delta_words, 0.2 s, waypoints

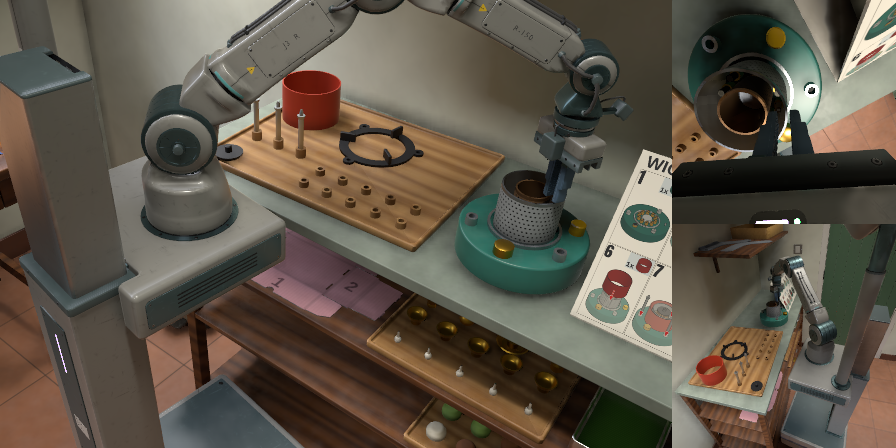R 400 604 948, 0 100 0, 40 0 -91, 13. Base. Camera 786, 3 59 81, 100 -4 0

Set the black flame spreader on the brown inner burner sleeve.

R left 29 up 12 away 18 tipaway 0 B500500500
